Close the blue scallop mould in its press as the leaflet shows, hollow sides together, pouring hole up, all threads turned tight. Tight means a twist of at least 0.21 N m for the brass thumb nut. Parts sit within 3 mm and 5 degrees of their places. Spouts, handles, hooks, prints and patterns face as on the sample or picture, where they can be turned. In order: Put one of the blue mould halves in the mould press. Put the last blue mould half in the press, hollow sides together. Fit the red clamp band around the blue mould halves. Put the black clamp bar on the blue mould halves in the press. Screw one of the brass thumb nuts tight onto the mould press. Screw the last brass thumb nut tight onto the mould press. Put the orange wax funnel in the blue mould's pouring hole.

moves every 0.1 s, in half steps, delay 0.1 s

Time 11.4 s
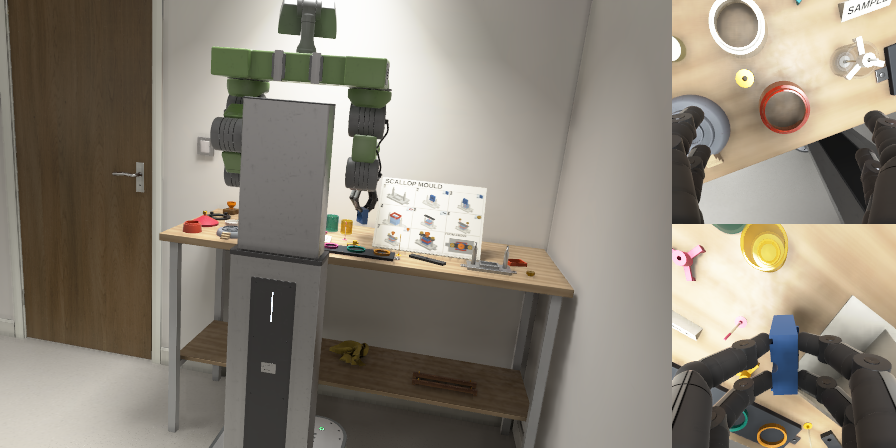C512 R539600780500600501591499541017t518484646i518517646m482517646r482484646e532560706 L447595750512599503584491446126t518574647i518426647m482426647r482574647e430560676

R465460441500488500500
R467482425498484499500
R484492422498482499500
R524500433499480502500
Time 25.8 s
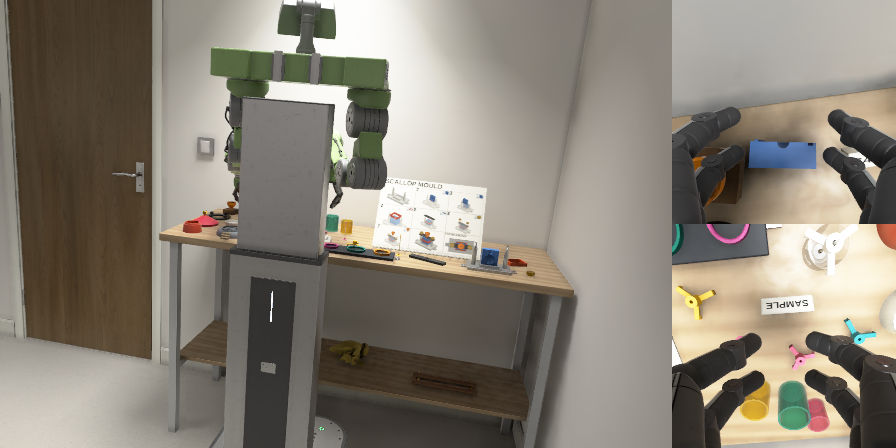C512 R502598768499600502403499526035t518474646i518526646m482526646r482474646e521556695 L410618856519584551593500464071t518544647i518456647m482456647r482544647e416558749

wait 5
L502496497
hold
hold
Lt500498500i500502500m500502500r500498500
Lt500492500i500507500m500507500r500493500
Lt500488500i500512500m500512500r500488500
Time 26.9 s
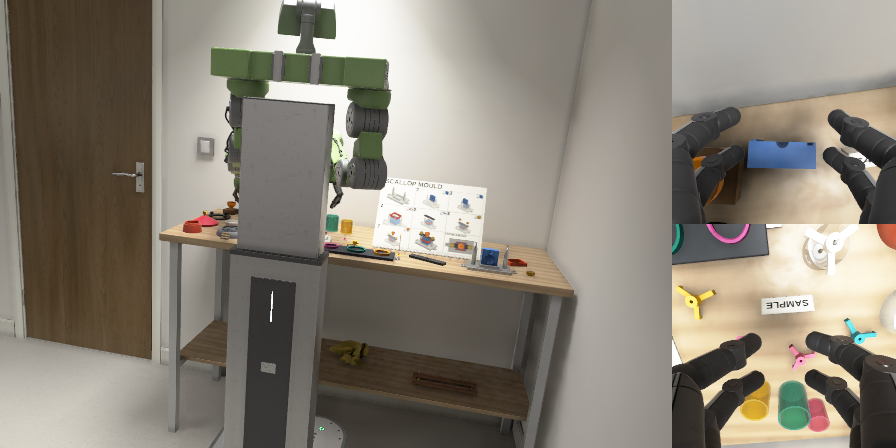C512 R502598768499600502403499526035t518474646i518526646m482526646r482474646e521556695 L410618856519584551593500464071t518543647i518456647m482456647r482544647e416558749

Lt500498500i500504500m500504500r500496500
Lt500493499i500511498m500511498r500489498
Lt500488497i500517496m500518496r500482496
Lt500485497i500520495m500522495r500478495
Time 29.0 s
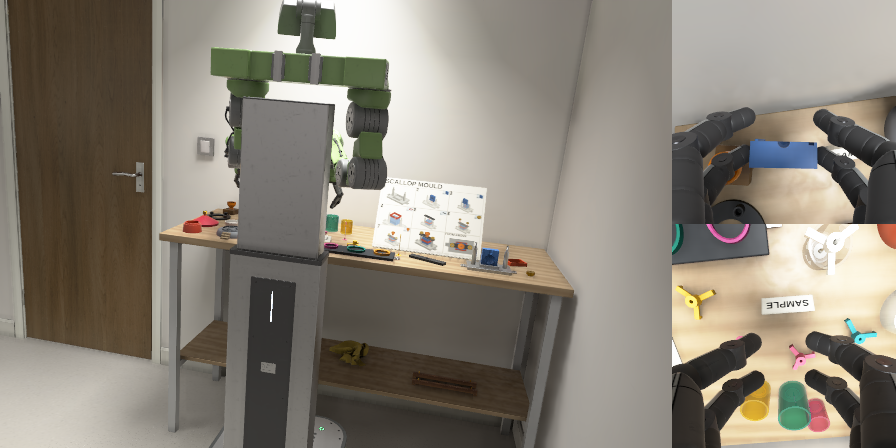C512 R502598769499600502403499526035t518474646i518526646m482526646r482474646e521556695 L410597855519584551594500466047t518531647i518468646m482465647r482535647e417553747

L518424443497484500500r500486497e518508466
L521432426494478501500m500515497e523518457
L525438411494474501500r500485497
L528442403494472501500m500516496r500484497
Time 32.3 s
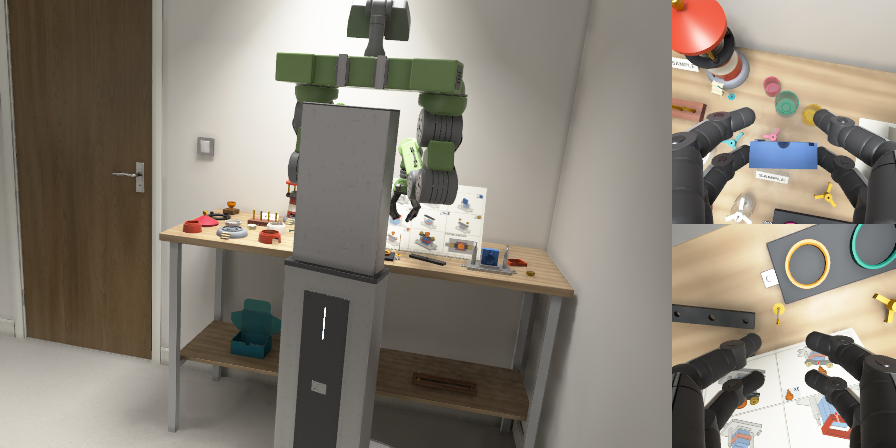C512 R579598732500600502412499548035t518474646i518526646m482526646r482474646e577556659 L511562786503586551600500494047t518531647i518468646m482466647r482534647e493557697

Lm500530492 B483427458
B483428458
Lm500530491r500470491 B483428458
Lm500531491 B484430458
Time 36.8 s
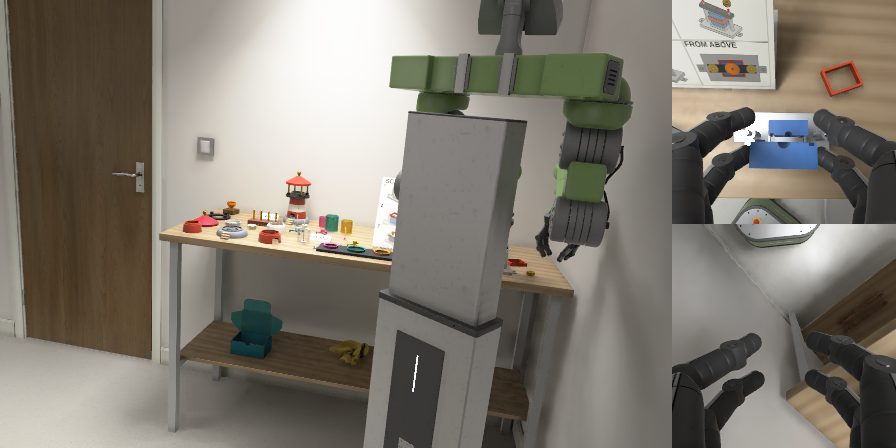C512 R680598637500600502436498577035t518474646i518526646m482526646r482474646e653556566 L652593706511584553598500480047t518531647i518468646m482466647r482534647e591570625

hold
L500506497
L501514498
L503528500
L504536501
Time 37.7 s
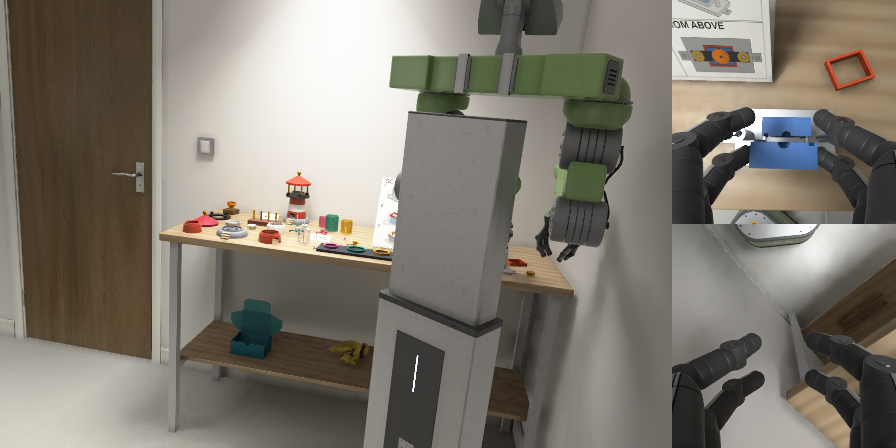C512 R680598637500600502436498577035t518474646i518526646m482526646r482474646e653556566 L653605707511584553598500480047t518531647i518468646m482466647r482534647e590573624

L503530502
L500522503
L500516503500500500500
L499516502
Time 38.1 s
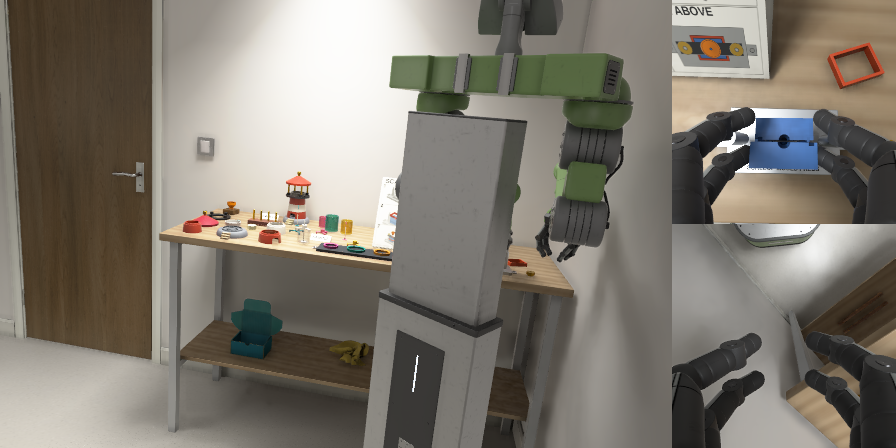C512 R680598637500600502436498577035t518474646i518526646m482526646r482474646e653556566 L654611708511584553598500481047t518531647i518468646m482466647r482534647e591575624

L500516500
L498516499
L500510497
L498506499
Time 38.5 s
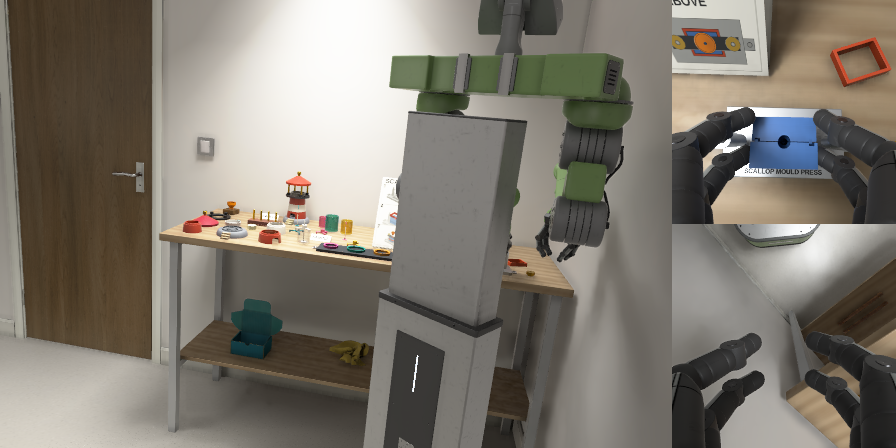C512 R680598637500600502436498577035t518474646i518526646m482526646r482474646e653556566 L654614708511584553598500481047t518531647i518468646m482466647r482534647e591575624

hold
hold
hold
Lt500506500i500494500m500533488r500466488
Lt500509500i500491500m500530490r500470490
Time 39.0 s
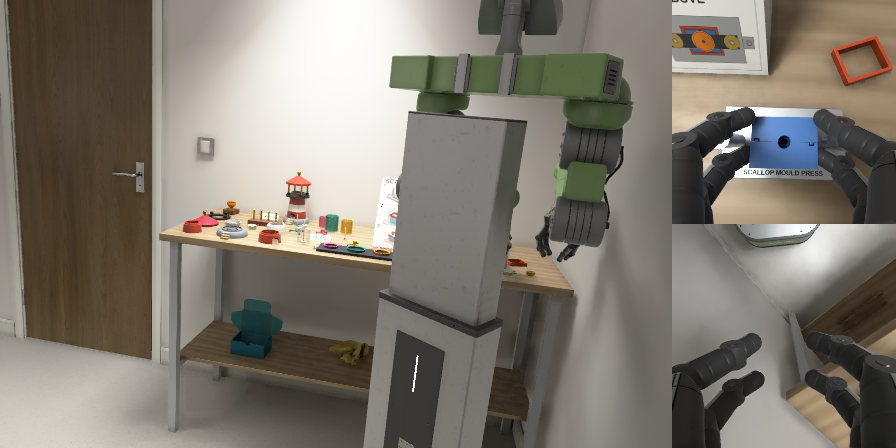C512 R680598637500600502436498577035t518474646i518526646m482526646r482474646e653556566 L654615708511584553598500481047t518532647i518468646m482466647r482534647e590576624

Lm500529490r500471490
Lm500528491r500472491
Li500497500m500526491r500473491
Lm500525492r500474492
Li500498500m500524492r500475492
Lm500523493r500476493
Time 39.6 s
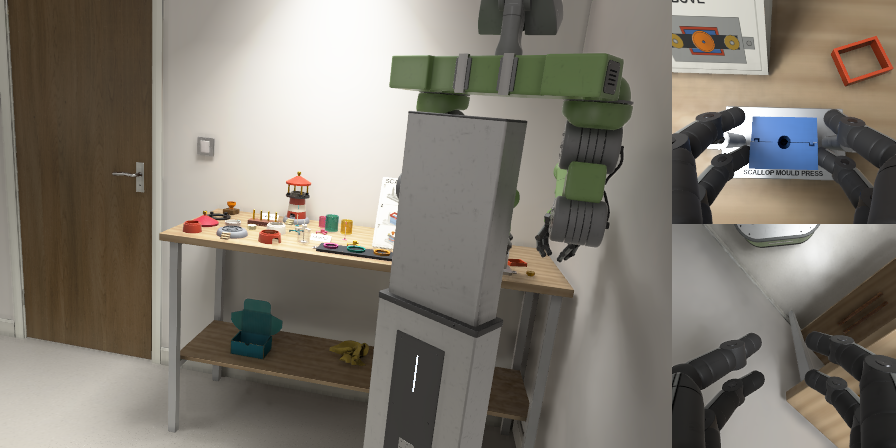C512 R680598637500600502436498577035t518474646i518526646m482526646r482474646e653556566 L654615708511584553598500480065t518540647i518459646m482466646r482534646e590576624

Lm500522494r500478493
Lm500521494r500479494
Lm500520495r500480494
Lm500518495r500481495
Lm500517496r500482496
Lm500516496r500483496
Lm500515497r500484497
Lm500514497r500485497
Li500500501m500513498r500486498
Lm500512498r500487498
Lm500511498r500488498
Lm500510499r500489499
L500500497m500509499r500490499
Li500500499m500508499r500491499
L498500499i500501499m500507499r500493499
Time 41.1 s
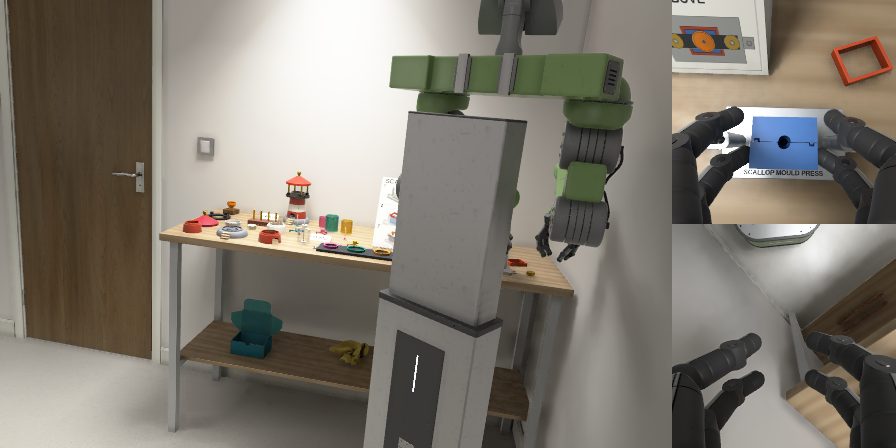C512 R680598637500600502436498577035t518474646i518526646m482526646r482474646e653556566 L654615708511584553598500480065t518540647i518459647m482465646r482535646e591576624

Lm500506499
Lm500504500r500495500
Lm500503500r500496500
Lm500502500r500496500
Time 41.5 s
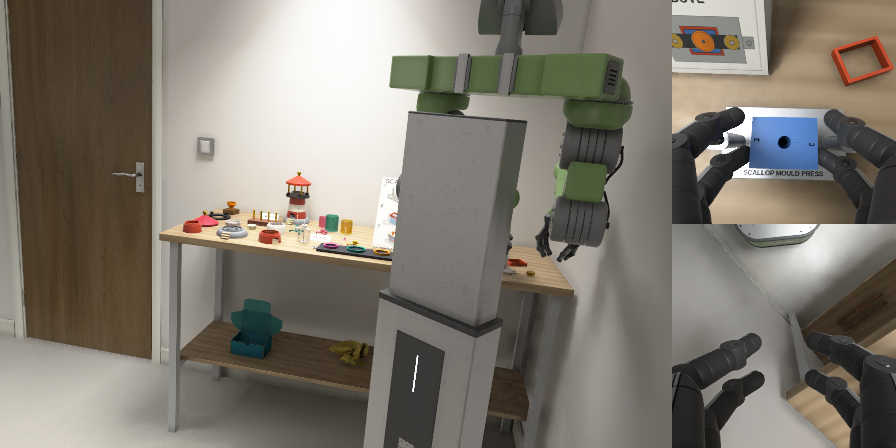C512 R680598637500600502436498577035t518474646i518526646m482526646r482474646e653556566 L654615708511584553598500480064t518540647i518460646m482464646r482536647e591576624

Lm500502500r500497500
Lm500501500r500498500
Lm500500499r500499500
Lm500499500r500499500
Lm500498500r500501500
Lm500498500
Lm500497500r500502500
Lm500497500r500502500
Lr500503500
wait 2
R500498497504500498500t500496500i500503500m500503500r500497500 L500494497i500499501
R498498496508500496500t500491500i500509500m500509500r500491500 L500486497
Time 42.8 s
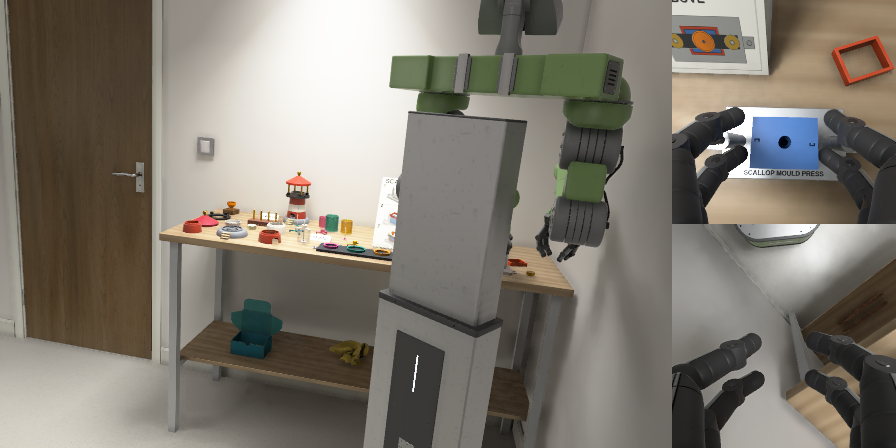C512 R680598637500600502436498577035t518474646i518526646m482526646r482474646e653556566 L654615708510584553598500480064t518540647i518460646m482460646r482540647e591576624

R498500496515500494500t500486500i500514500m500514500r500486500 L500474497
R496500495520500493500t500487500i500514500m500514500r500486500e493516482 L497462498e505498506
R496500495524500491500 L492450501500504500500i500501499
R499498494526500489500 L485448506500510500500
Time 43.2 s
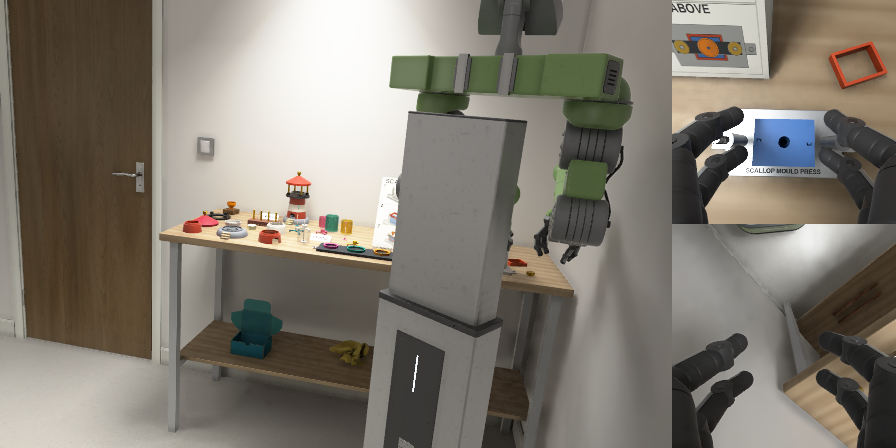C512 R680598637504599513436493576065t518459646i518540647m482540647r482460647e650561559 L654610708511584553598500480065t518540647i518459647m482460646r482540647e591575625

R499500494520500493500 L476450515499518502500
R498498496514500495500 L466458522499524502500
L457468530500530503500
L453482532500532503500
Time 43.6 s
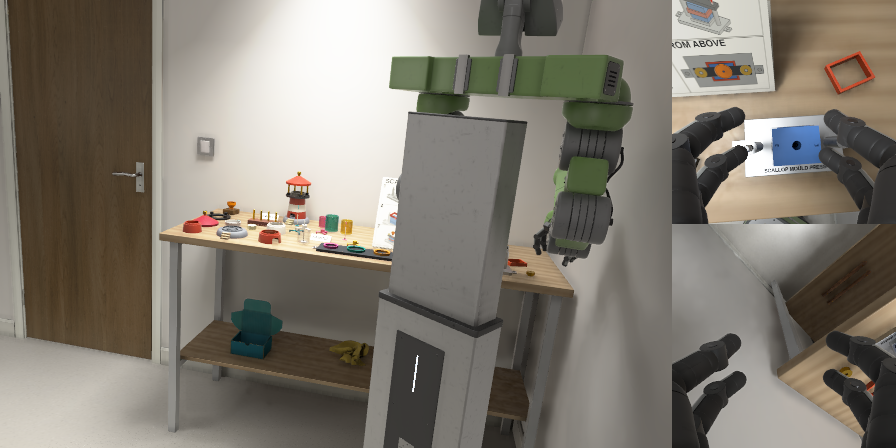C512 R680598636509596525435486575069t518457646i518543646m482543646r482457646e648565554 L650601711516584551595501469064t518540647i518460646m482460646r482540647e589573626

R500500500 L455488529502530501500
L463490522502526501500
Re502508504 L475494513502518501500e494498505
L484496508502510501500
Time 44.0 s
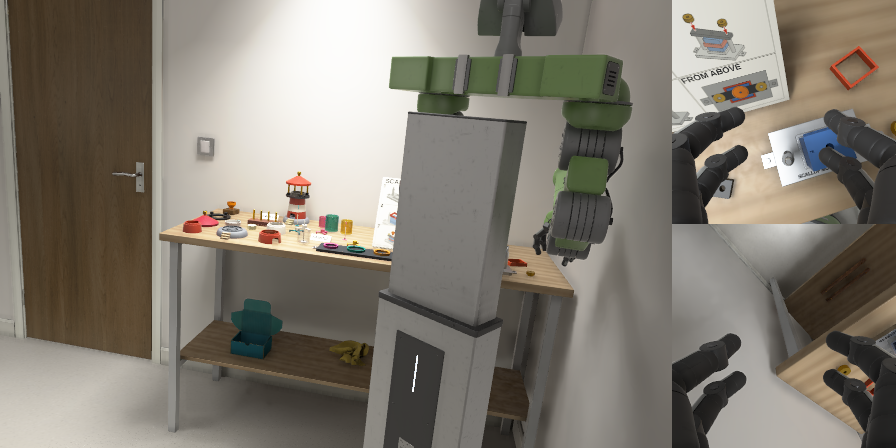C512 R680598637509596526435486575069t518457646i518543646m482543646r482457646e648565553 L641598717525584547587502450064t518540647i518460646m482460646r482540647e586573627

hold
hold
hold
hold
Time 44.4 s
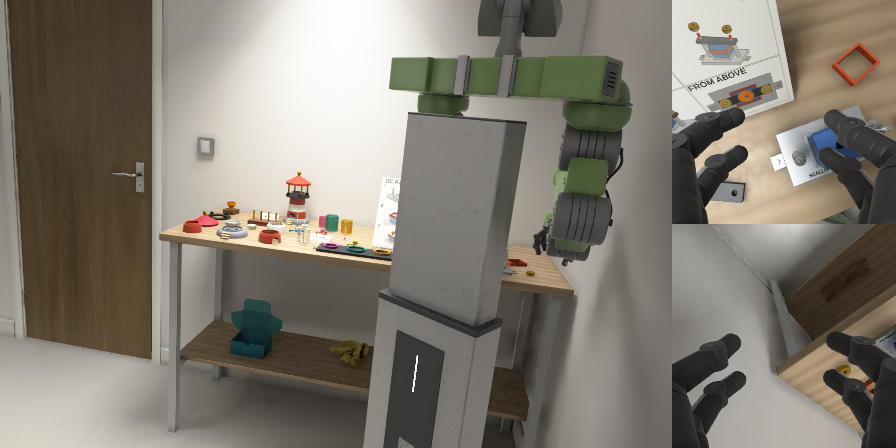C512 R680598637509596526435486575069t518457646i518543646m482543646r482457646e648566554 L639598718527584547584503446064t518540647i518460646m482460646r482540647e585573628

B501505507
B503514518
B505525533
B507535546
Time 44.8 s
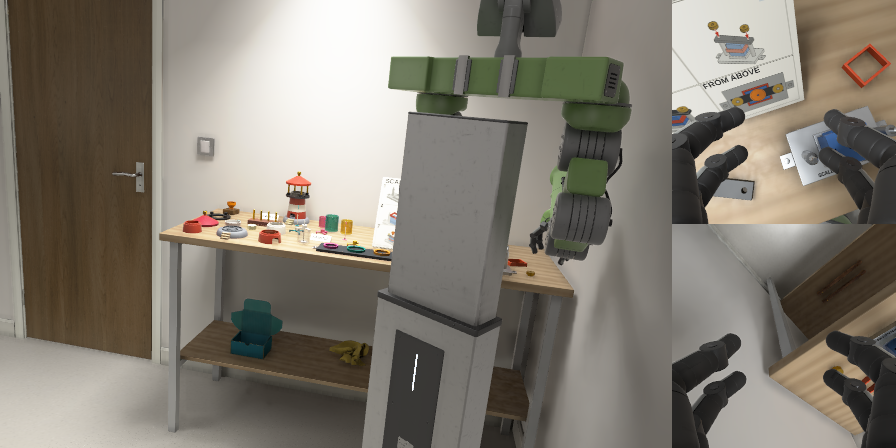C512 R677598641508596527433485573069t518457646i518543646m482543646r482457646e647566557 L633597721525584548586503449064t518540647i518460646m482460646r482540647e582573629

B509543558
B510551567
B510556573
B510559578
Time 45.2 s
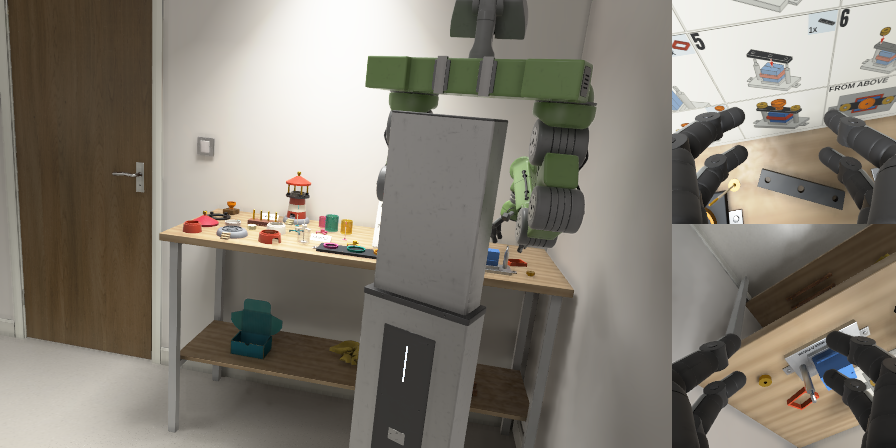C512 R646598675503596527420486558069t518457646i518543646m482543646r482457646e634566586 L588598745516584551594503467064t518540647i518460646m482460646r482540647e555573644

B510560581
B509560580
B509558576
B509553570
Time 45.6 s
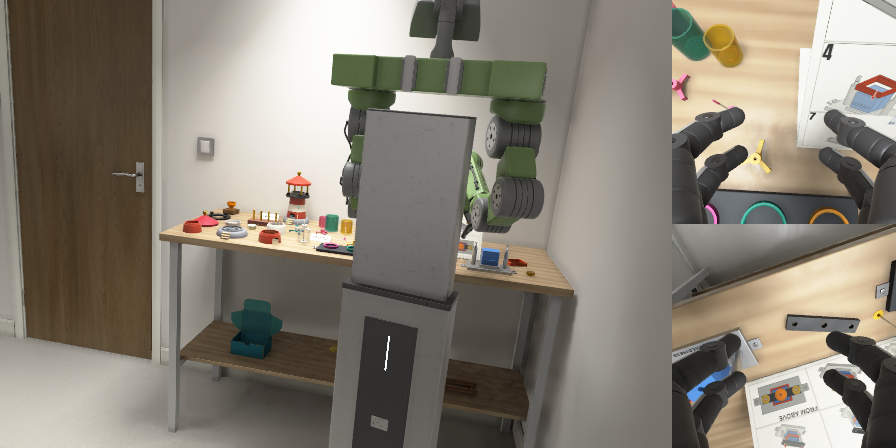C512 R609598700498596527410486541069t518457646i518543646m482543646r482457646e618566608 L538598757505584554599503486064t518540647i518460646m482460646r482540647e531573651

B509547562
B507539552
B506530541
B504519527
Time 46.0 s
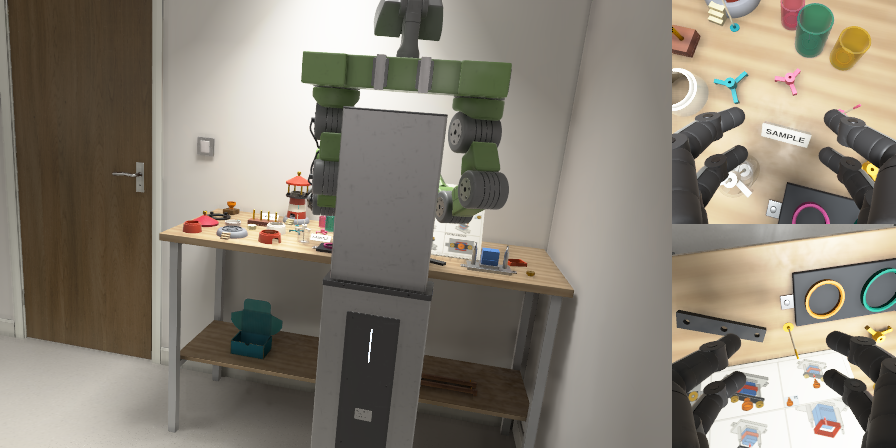C512 R574598716494596526404487525069t518457646i518543646m482543646r482457646e597566628 L494598761497584554600502503064t518540647i518460646m482460646r482540647e503573654

B502509513
hold
hold
hold
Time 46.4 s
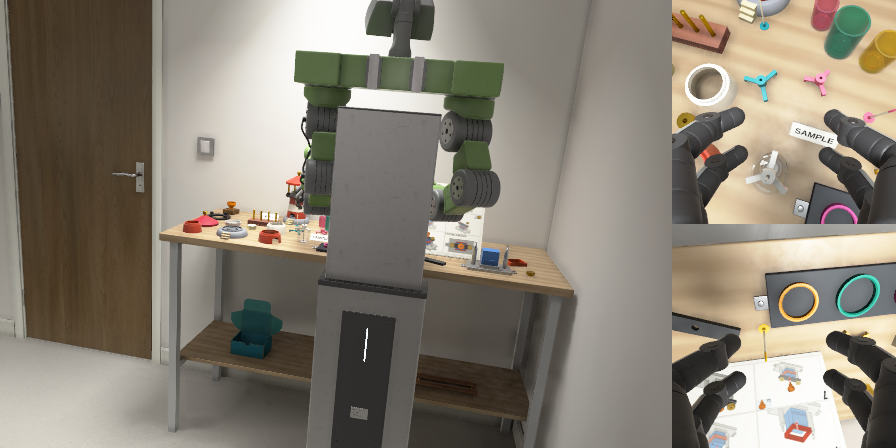C512 R567598718492596526403486522069t518457646i518543646m482543646r482457646e591566632 L486598760494584554600503506064t518540647i518460646m482460646r482540647e496573654

hold
hold
hold
hold
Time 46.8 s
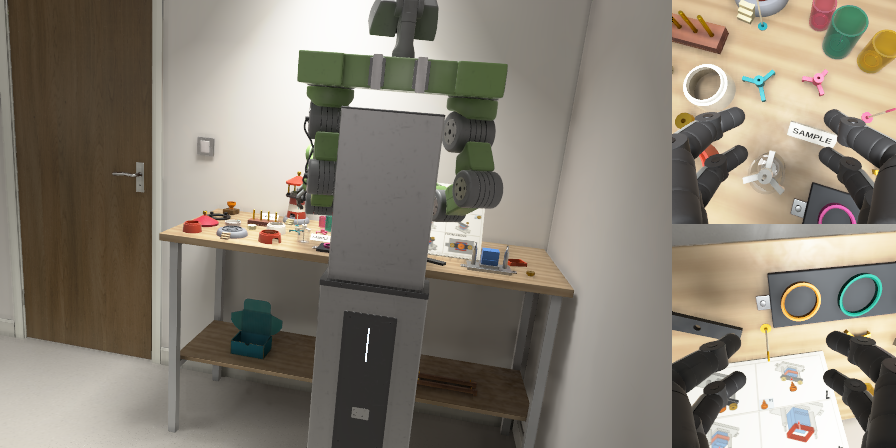C512 R568598718492596526403486522069t518457646i518543646m482543646r482457646e591566632 L487598760494584554600503507064t518540647i518460646m482460646r482540647e496573654

hold
hold
hold
R511500498500502500500 Le501488496
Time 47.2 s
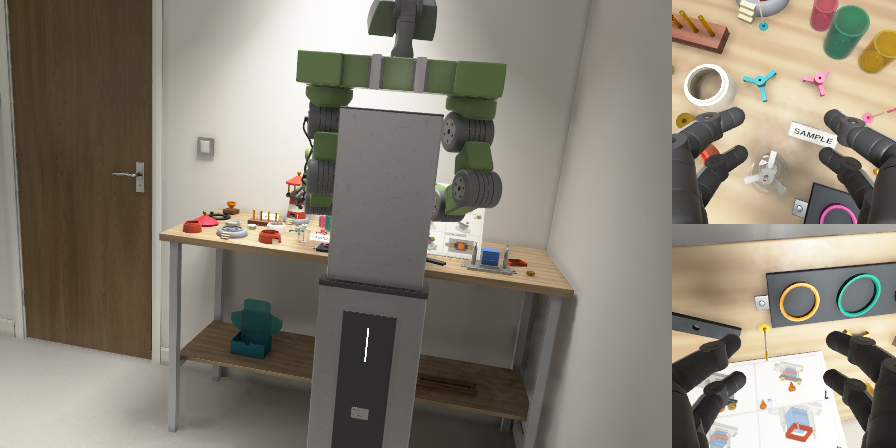C512 R567598718492596526403486522069t518457646i518543646m482543646r482457646e591566632 L486598760494584554600503507064t518540647i518460646m482460646r482540647e496573654

R520500500503506500500
R539500502503512500500
R559504502503518500500
R582500504506524499500
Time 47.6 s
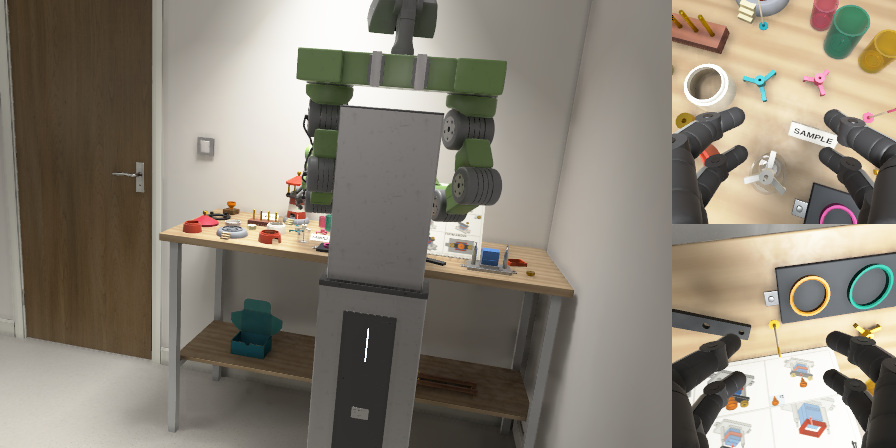C512 R573598719494596528405486527069t518457646i518543646m482543646r482457646e592566631 L486598760494584554600503507064t518540647i518460646m482460646r482540647e496572654

R598502507508528499500
R610504508510530500500
R614504509510532500500
R615504507511534498500
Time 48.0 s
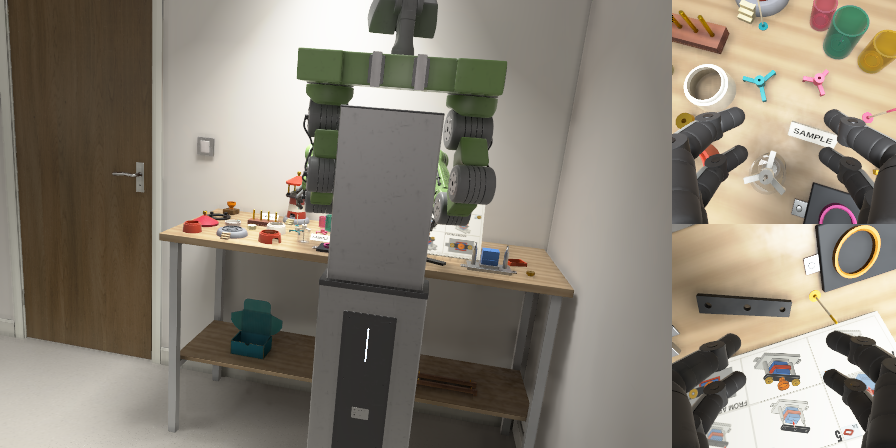C512 R593599721499594533412484545069t518457646i518543646m482543646r482457646e595567628 L486598760494584554600503506064t518540647i518460646m482460646r482540647e496572654

R615502507513534500500
R615504507510532503500
R616502510506532505500
R614502511501532506500
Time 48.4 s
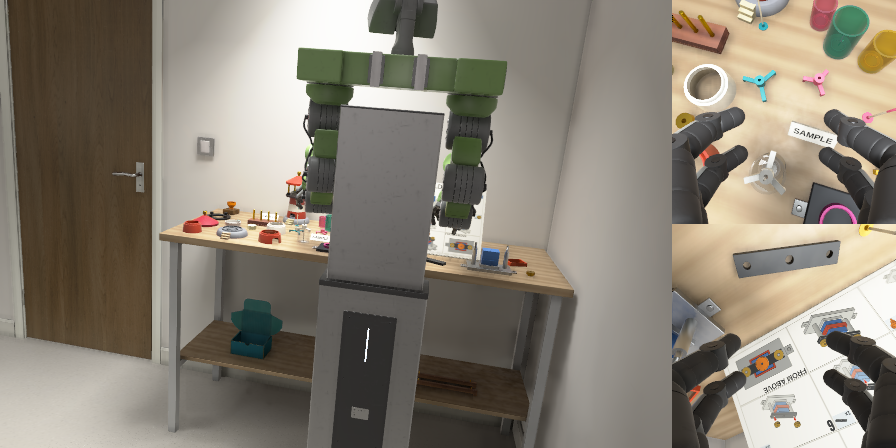C512 R617600723506592539425478562069t518457646i518543646m482543646r482457646e597569627 L486598760494584554600503506064t518540647i518460646m482460646r482540647e496572654

R614502511497532508500
R613502510490532510500
R612502512485532514500
R612500512480530513500
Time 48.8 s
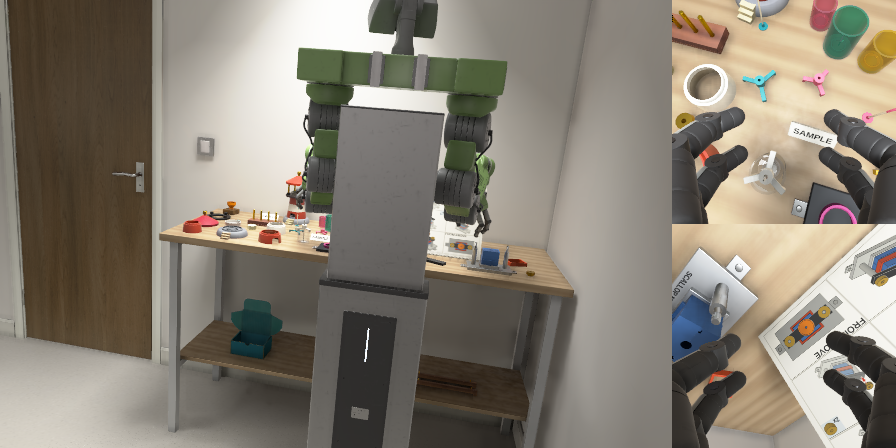C512 R640601725508594533442477578069t518457646i518543646m482543646r482457646e604567636 L486598760494584554600503506064t518540647i518460646m482460646r482540647e496572654

R612500512480530513500
R610500511479530511500
R608502509477532510500
R604504511478530509500e579450575 Le500498503
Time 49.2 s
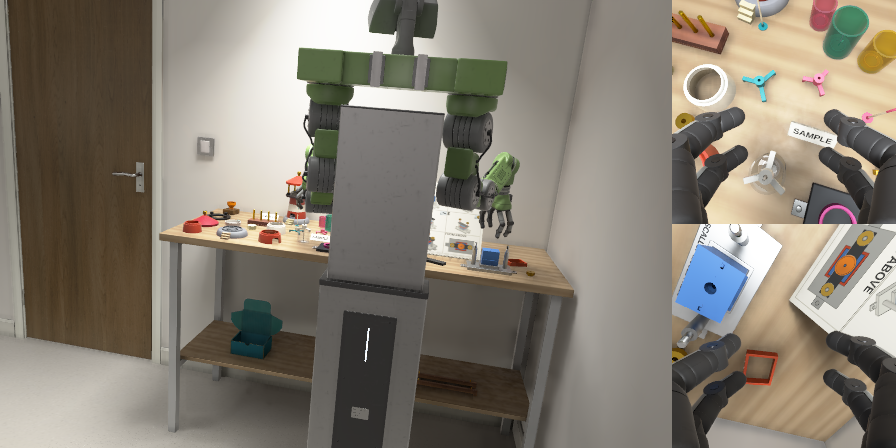C512 R663602727504598518462485591069t518457646i518543646m482543646r482457646e617558651 L487598760494584554600503506064t518540647i518460646m482460646r482540647e496572654

R597508511480528507500
R581520509484524505500
R565532507486520502500
R542548504492512501500
